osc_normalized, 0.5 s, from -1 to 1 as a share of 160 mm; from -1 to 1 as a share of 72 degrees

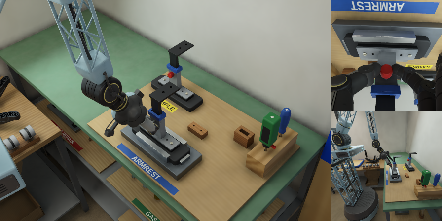R 583 -24 984, 47 6 -88, -12 99 0, 17, tips 0 -22 175, 30 102 174, 0 18 178, -30 103 173. Camera 186 -782 1872, 38 61 -70, 81 -58 -6

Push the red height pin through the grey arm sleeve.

[0.076, 0.013, -0.002, 0.000, 0.000, 0.000, 0.98, 0.000, 0.000, 0.000, 0.000, 0.000, 0.000, 0.000, 0.000, 0.000, 0.000, 0.000, 0.000]
